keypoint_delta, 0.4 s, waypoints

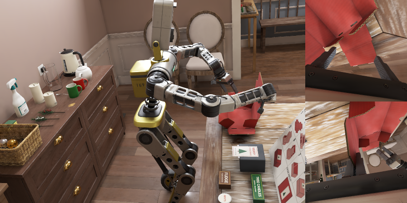R 464 825 1387, 9 67 73, -97 -10 21, 3. L 369 889 1666, 44 90 -7, -43 27 86, 100. Base. Camera 996, -7 47 88, 99 15 0

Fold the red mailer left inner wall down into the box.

R500500501498500500507501498 L513491579397515423488512506 B500500500
